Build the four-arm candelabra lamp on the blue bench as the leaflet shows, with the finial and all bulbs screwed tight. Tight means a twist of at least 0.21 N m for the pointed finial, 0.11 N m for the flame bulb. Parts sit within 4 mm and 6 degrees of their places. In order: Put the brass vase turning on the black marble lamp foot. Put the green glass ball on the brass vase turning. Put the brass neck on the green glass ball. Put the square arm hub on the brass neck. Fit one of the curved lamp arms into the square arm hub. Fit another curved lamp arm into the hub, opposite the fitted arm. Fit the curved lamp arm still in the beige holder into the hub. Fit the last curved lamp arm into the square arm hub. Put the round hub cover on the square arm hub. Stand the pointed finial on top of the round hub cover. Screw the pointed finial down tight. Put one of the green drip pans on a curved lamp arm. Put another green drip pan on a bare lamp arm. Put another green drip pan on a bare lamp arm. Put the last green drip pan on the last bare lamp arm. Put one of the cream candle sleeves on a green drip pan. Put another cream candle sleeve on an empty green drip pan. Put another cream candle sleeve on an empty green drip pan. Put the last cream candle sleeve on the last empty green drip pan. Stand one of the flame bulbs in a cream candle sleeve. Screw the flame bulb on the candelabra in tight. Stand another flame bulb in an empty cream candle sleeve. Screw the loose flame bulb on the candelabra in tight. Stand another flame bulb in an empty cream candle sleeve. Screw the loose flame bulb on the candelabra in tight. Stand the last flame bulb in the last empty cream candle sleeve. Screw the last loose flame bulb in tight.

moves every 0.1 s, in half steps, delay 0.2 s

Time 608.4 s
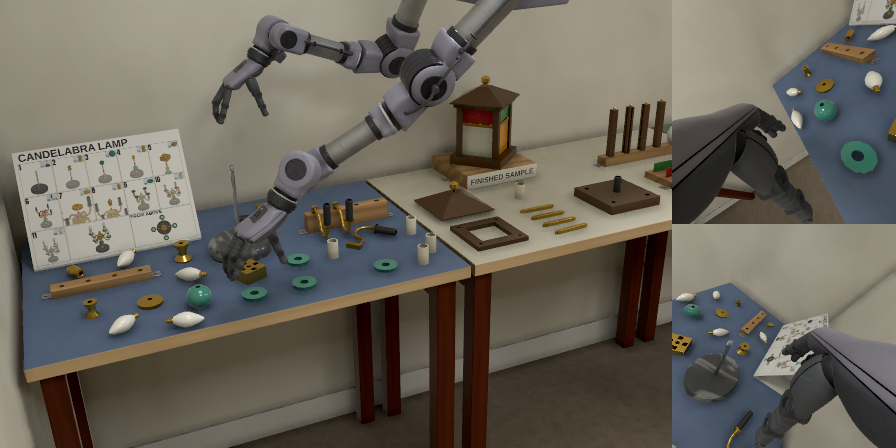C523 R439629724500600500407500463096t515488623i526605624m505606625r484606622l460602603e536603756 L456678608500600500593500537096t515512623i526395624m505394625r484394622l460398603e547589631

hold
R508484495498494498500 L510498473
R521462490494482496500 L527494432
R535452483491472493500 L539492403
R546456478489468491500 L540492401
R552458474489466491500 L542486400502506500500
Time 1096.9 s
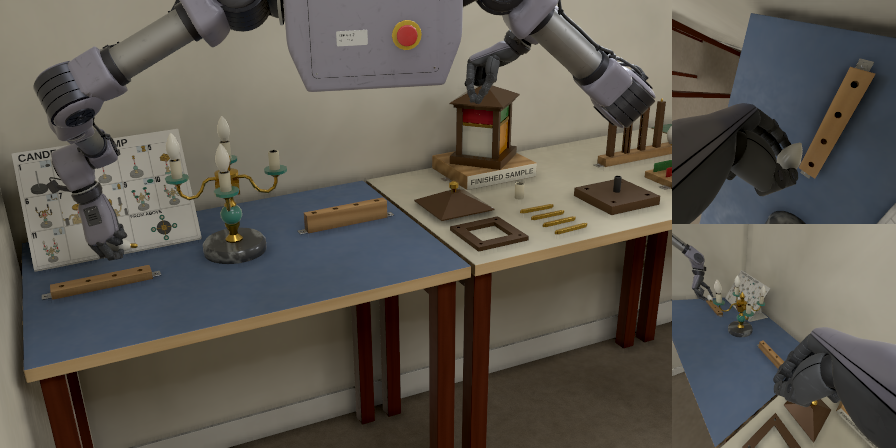C523 R580615686475594478423495564000t515541624i521552625m505549625r488541560l473539555e637599610 L373679651528573563498435576025t515473624i522433625m505433625r488457555l472460551e387579578

L559484566514530521500
L568486555514530521500
L575490542512530519500
L582492524514532519500
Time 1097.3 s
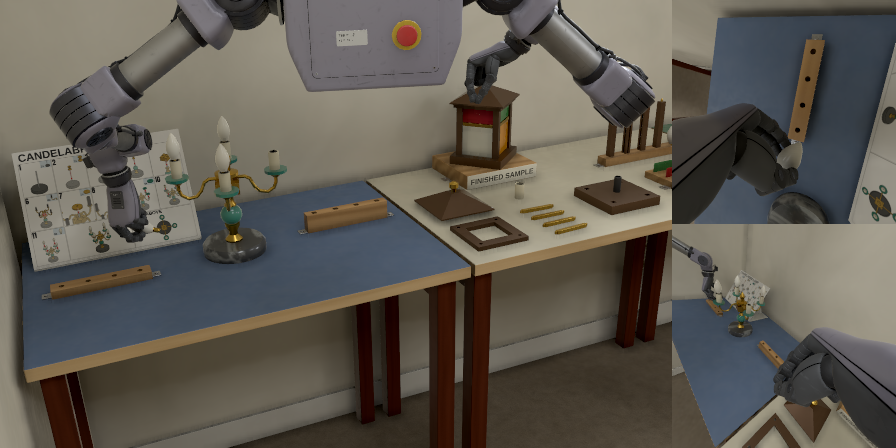C523 R580615686476594478423495564000t515541624i521552625m505549625r488541560l473539555e637599610 L385675664531571563524430567025t515473624i522433625m505433625r488457555l472460551e393590578

L581496508512528519500
L552498498507518513500
L520500500504506504500
hold
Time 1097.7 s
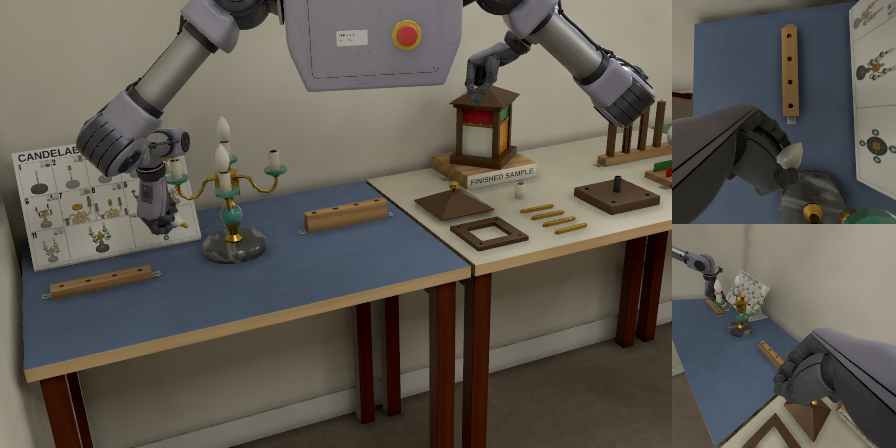C523 R580615686476594478423495564000t515541624i521552625m505549625r488541560l473539555e637599610 L400674667534571561545430556025t515473624i522433625m505433625r488457555l472460551e404601573

hold
hold
hold
B497500498
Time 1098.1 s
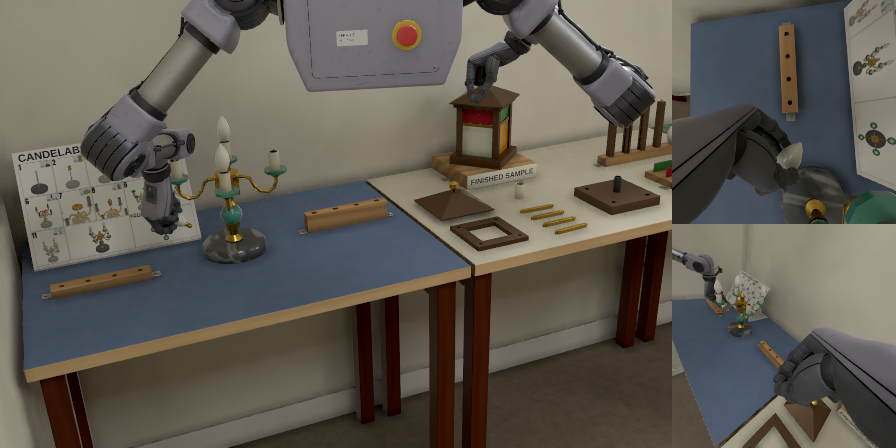C523 R580615686475594478423495564000t515541624i521552625m505549625r488541560l473539555e637599610 L400674668535571562545430555025t515473624i522433625m505433625r488457555l472460551e404601573

B488500491
L500500498 B475501481
B462503470
B450504462
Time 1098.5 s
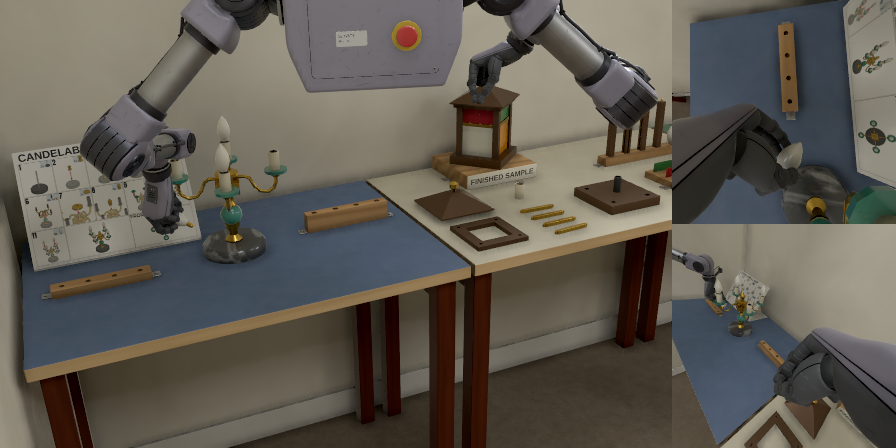C523 R583615680475594479425495566000t515541624i521552625m505549625r488541560l473539555e638599603 L402674666536570561547430554025t515473624i522433625m505433625r488457555l472460551e404601571

B442505456
B438506452
B435506449
B436506451
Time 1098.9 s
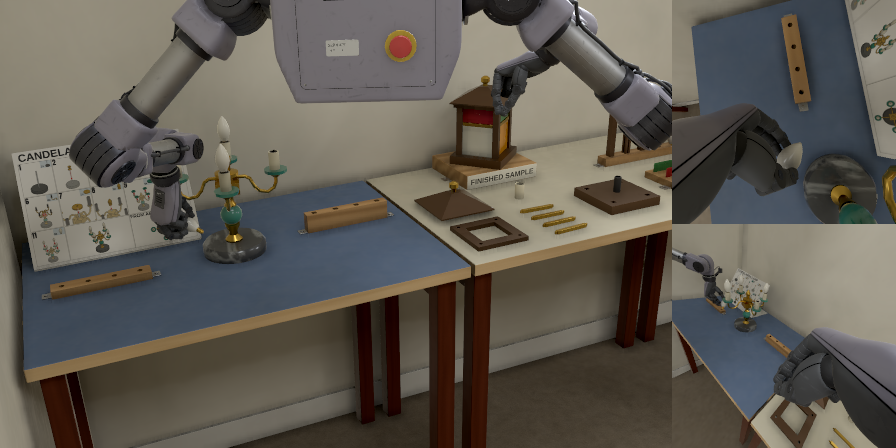C523 R592615648472594482434495575000t515541624i521552625m505549625r488541560l473539555e637599564 L411674657544571556553430547025t515473624i522433625m505433625r488457555l472460551e401601562

B439505453
B446505458
B456504465
B468503475
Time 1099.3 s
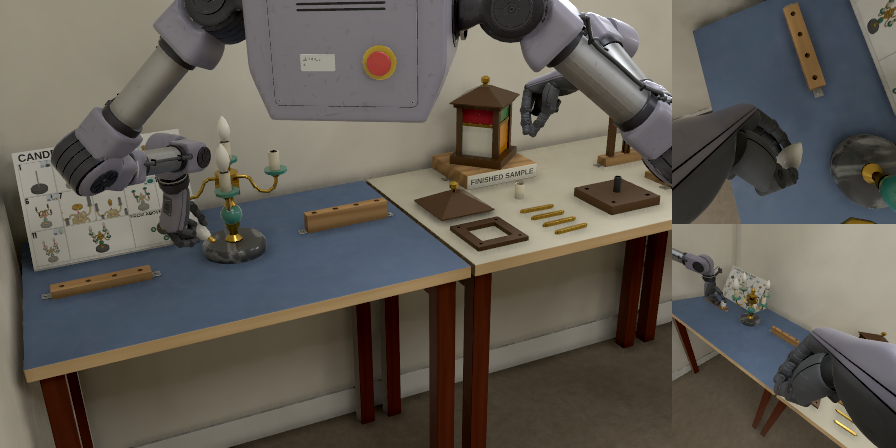C523 R598615611470594486445495583000t515541624i521552625m505549625r488541560l473539555e631599523 L420674645551571549559430540025t515473624i522433625m505433625r488457555l472460551e396601553

B481501485
hold
hold
hold
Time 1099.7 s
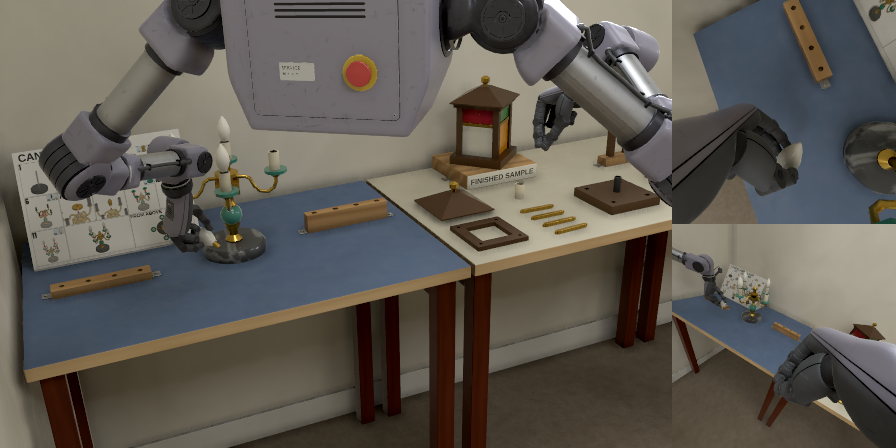C523 R598615598469594488449495586000t515541624i521552625m505549625r488541560l473539555e627599507 L422674640553571547561430537025t515473624i522433625m505433625r488457555l472460551e394600550

hold
hold
hold
L478466522509506509500
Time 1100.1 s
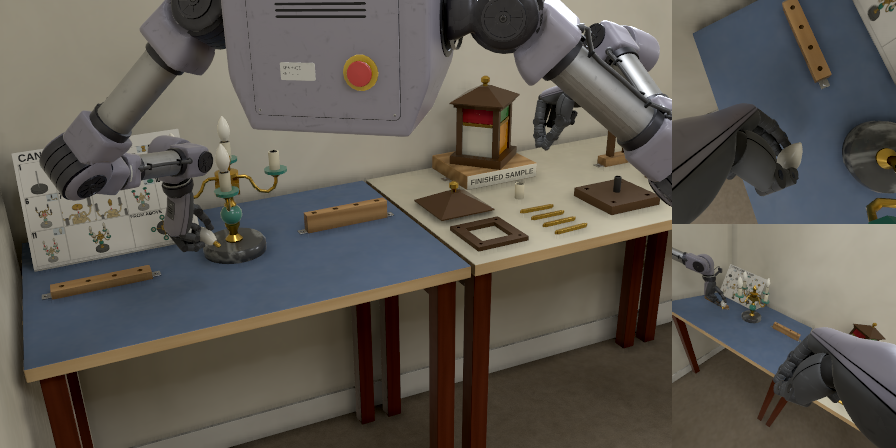C523 R598615599469594487449495586000t515541624i521552625m505549625r488541560l473539555e627599508 L422674641553571547561430537025t515473624i522433625m505433625r488457555l472460551e394600550

L457432543517510517500
L454414560522512520500
L469414563524512522500
L485416565522512522500
